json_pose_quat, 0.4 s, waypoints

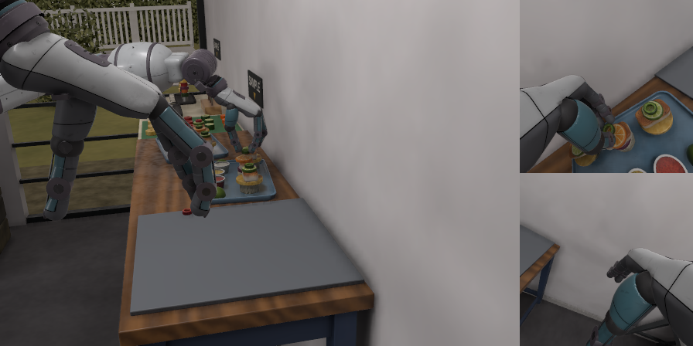R 582 -329 312, 1 0 -100, 100 0 1, 119, tips 21 -14 152, 30 130 154, 6 130 155. L 748 553 107, -1 0 -100, -100 0 1, 17, tips 21 -38 154, 34 -75 156, 9 -76 154. Camera 679 -806 496, 7 94 -33, 100 -9 -3
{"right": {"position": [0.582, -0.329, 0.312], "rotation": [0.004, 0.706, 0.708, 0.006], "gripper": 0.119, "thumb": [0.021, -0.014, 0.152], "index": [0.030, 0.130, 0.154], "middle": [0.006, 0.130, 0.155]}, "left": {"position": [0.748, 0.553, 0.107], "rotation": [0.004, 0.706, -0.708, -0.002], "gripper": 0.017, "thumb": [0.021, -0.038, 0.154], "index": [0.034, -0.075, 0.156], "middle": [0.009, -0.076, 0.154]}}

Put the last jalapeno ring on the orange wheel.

{"right": {"rotation": [0.000, 0.707, 0.707, 0.000]}, "left": {"position": [0.748, 0.553, 0.095], "rotation": [0.000, 0.705, -0.710, -0.003], "gripper": 0.014, "thumb": [0.021, -0.039, 0.154], "index": [0.034, -0.074, 0.156]}}
